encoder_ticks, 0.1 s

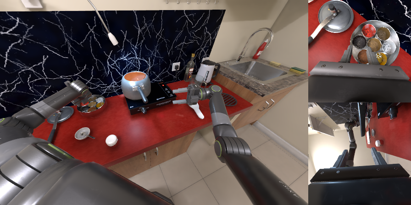R joints 58 -3 49 90 -100 15, 580 99 1050, -42 90 -12, 2 -12 -99, 65. L joints 1 73 91 38 -86 -98, 419 703 926, 10 57 -82, 99 -17 0, 40. Torso joints 700. Camera 132 36 1417, 67 28 -68, 39 -92 0
2705,2009,2605,3074,909,2218,65,2059,2879,3085,2481,1070,937,40,700

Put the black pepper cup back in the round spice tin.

done
